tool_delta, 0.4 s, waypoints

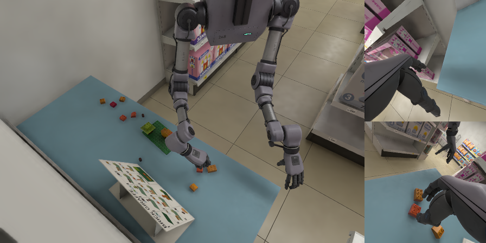R 48 1046 547, 3 100 -1, 98 -3 -20, 41, tips 15 19 124, 23 75 125, 5 75 125, -11 40 66, -27 37 60. L 440 1018 459, 0 100 0, -14 0 99, 96, tips 15 12 123, 26 -105 124, 5 -106 125, -16 -106 122, -40 -102 103. Base. Camera 1121, -3 79 61, 100 4 0

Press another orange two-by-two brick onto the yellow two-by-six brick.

R497503525501500493499t500500500i500500500m500500500r500500499l500500500 L500500500500500500500 B500500500
